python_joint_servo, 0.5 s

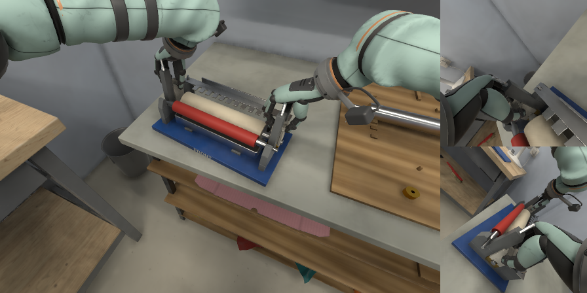R joints 91 73 -58 114 115 -69 22, 526 -123 103, 1 1 -100, 49 87 1, 20, tips 12 22 104, 17 54 105, 4 54 106. L joints 126 35 -103 66 121 -110 147, 675 113 102, 1 -2 -100, -54 -84 1, 20, tips 13 -23 104, 18 -55 105, 3 -55 105. Torso joints 125. Base. Head 0 34. Camera 235 -1 400, 62 0 -78, 0 -100 0
right.servo_j([1.592, 1.272, -1.010, 1.995, 2.002, -1.210, 0.384])
right.gripper.move(0.020)
right.move_thumb(0.012, 0.022, 0.104)
right.move_index(0.017, 0.054, 0.105)
right.move_middle(0.004, 0.054, 0.106)
left.servo_j([2.192, 0.611, -1.801, 1.155, 2.105, -1.913, 2.568])
left.gripper.move(0.020)
left.move_thumb(0.013, -0.023, 0.104)
left.move_index(0.018, -0.055, 0.105)
left.move_middle(0.003, -0.055, 0.105)
torso.move(0.125)
base.move(0.000, 0.000, 0.000)
head.move(0.000, 0.601)

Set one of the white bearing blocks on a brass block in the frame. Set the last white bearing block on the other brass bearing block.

right.gripper.move(0.007)
right.move_thumb(0.012, 0.021, 0.104)
left.servo_j([2.193, 0.613, -1.800, 1.152, 2.105, -1.914, 2.565])
left.gripper.move(0.007)
left.move_thumb(0.012, -0.023, 0.105)
